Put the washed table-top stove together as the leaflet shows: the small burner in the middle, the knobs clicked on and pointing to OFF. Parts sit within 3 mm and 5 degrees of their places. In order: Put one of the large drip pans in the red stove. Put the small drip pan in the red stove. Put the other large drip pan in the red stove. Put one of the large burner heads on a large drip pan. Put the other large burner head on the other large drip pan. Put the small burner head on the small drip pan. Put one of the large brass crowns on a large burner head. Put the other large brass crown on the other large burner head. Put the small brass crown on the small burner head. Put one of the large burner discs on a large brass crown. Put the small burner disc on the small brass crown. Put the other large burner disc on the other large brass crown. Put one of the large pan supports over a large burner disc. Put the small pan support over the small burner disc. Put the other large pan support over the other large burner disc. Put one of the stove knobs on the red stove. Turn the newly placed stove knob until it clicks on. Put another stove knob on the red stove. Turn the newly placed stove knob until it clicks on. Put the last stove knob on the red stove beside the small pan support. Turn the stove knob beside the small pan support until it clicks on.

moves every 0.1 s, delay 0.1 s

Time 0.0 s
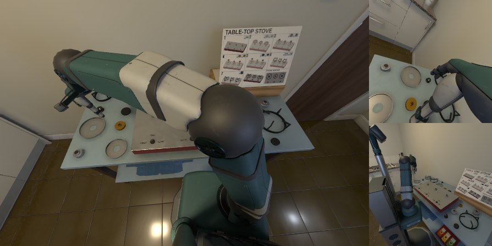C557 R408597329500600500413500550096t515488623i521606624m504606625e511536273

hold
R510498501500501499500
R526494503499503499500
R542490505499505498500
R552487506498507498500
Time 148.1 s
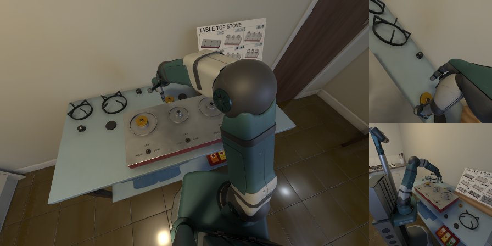C557 R465630384501600500449501586047t515504624i515589625m506544574e522539292

R519533536501506501500
R513538524501504500500
R508538514
R504531506
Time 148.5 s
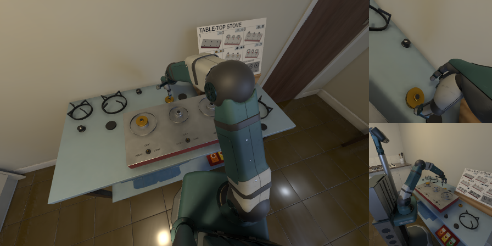C557 R472642398500600500458500591047t515504624i515589625m506544574e521547304

R503524502
R502514500
R501505500
R500500500
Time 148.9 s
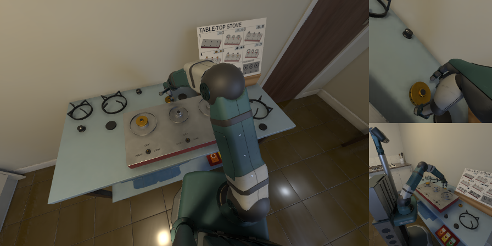C557 R474653399500600500458500591047t515504624i515589625m506544574e519551308

hold
R500501500
R500506500
R500512500
R500515500
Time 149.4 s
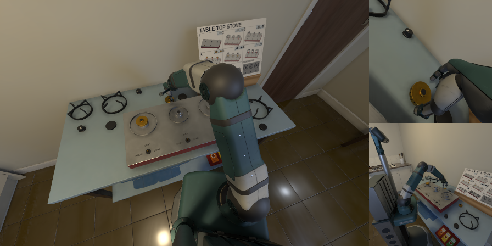C557 R473653400500600500458500591047t515504624i515589625m506544574e519551309

R500513500
R500507500
hold
hold
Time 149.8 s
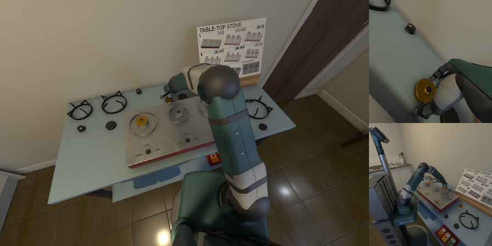C557 R473658400500600500458500591047t515504624i515589625m506544574e518554310

Rt500505500i500495500
Rt500512500i500489500
Ri500489500
Rt500504500i500496500
Rt500507499i501493499m500500497
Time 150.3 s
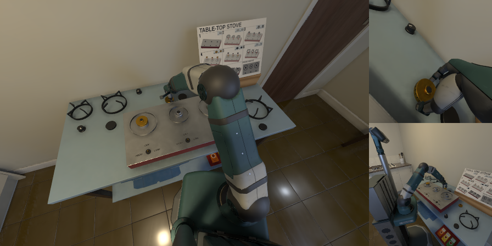C557 R473659400500600500458500591035t515512625i515582626m506544574e518554310

Rt501513499i502487499
Rm500500497
Rt501515498i501485498m500500497
R500499500t501516498i501485498m500500497
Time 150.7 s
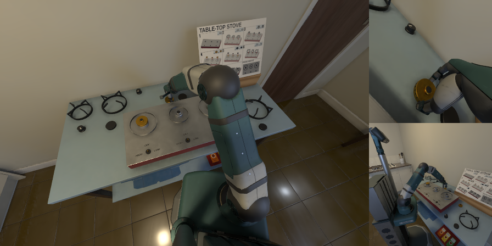C557 R473658400500600500458500591034t515513625i516581625m506544571e518554310

R500491500m500500497
R501481500m500500497
R502467499500501500500
R506457497m500500497
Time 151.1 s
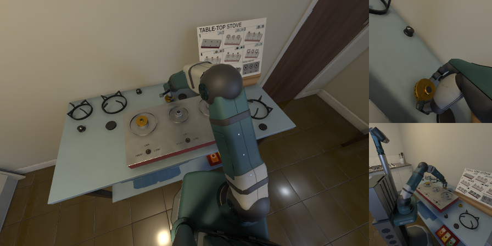C557 R474654400500600500458500591034t515513624i515580625m506544567e519552309

R514452493500502500500
R523452489500503500500
R533458484499505500500m500501498
R541468479499506500500
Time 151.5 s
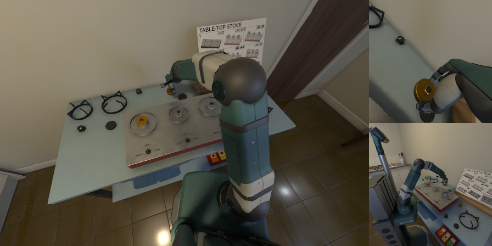C557 R480635396500600501461499592034t515513624i515580625m506544564e524543300

R547478477499507500500
R550484476500507499500
R552488475500508499500
R553490475499509499500
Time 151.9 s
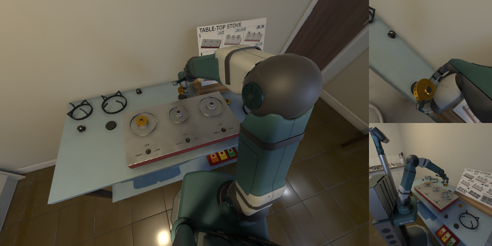C557 R499626386500600501471499596034t515513624i515580625m506545563e534534287

R553490475499509500500
R553490475499510499500
R553490475500510499500
R551494477500510499500
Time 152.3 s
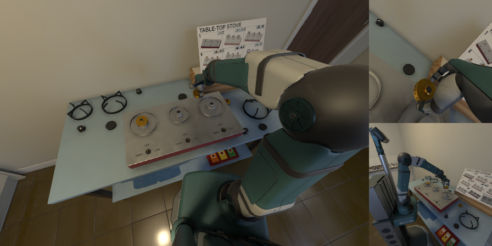C557 R519622376499600500484500599034t515513624i515580625m506545563e541529273

R542505481499509499500
R532516486499507500500
R520522492
R510520497500502499500
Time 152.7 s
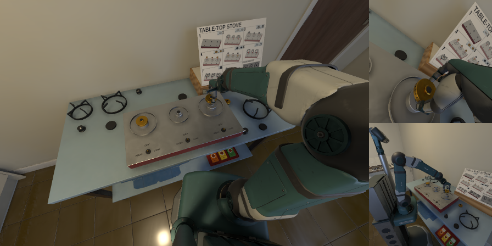C557 R534625368499600500495500600034t515513624i515580625m506545563e544527264

R504512500
R502504500
hold
hold
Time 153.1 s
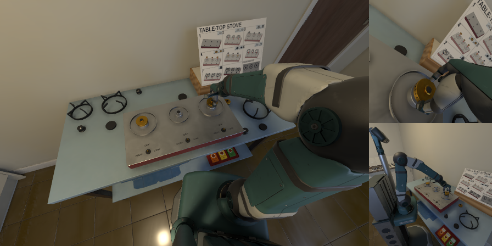C557 R535629368500600500496500600034t515513624i515580625m506545563e544527266

R501504500
R501507500
R501509500
R500507500501500500500
